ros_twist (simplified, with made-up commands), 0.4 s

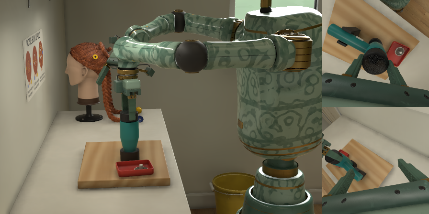R 591 -146 251, 49 49 -72, 71 -71 1, 110. L 545 52 187, 0 1 -100, -25 97 1, 57. Base. Camera 655 1696 627, -13 -96 -25, -99 13 -1

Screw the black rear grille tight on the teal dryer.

right_twist: {linear: {x: 0.000, y: 0.000, z: 0.000}, angular: {x: 0.00, y: 0.00, z: 0.00}}
right_gripper: {position: 0.110}
left_twist: {linear: {x: 0.000, y: 0.000, z: 0.000}, angular: {x: -0.01, y: 0.00, z: -1.87}}
left_gripper: {position: 0.048}
cmd_vel: {linear: {x: 0.000, y: 0.000}, angular: {z: 0.000}}
